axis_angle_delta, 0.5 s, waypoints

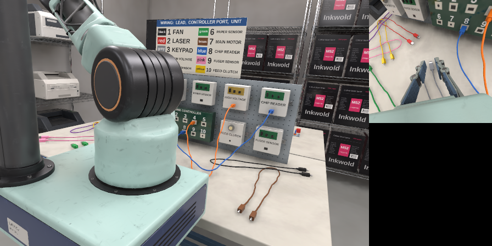R 513 304 69, 53 47 -71, 66 -75 0, 29. Base. Camera -254 -241 369, 85 46 -24, 49 -87 7

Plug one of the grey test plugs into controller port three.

position: -0.1 0.4 -4.3; rotation: -0.50 -0.22 -0.84 0.7
base: 0.0 0.0 0.0
